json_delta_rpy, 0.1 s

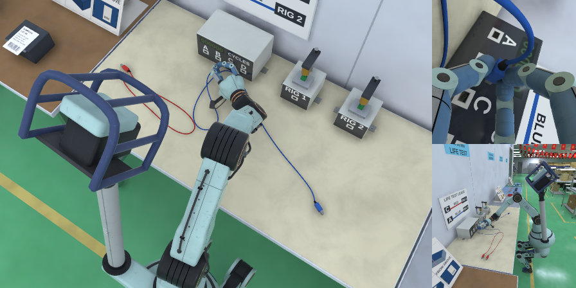R 607 307 70, 49 86 -16, 16 9 98, 7, tips 0 -18 150, 3 5 142, -8 6 146. Base. Camera -175 -239 1355, 37 26 -89, 56 -83 -2

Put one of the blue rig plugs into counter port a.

{"arm": {"position": {"x": 0.3, "y": 7.0, "z": -1.8}, "grip": 0.00}}
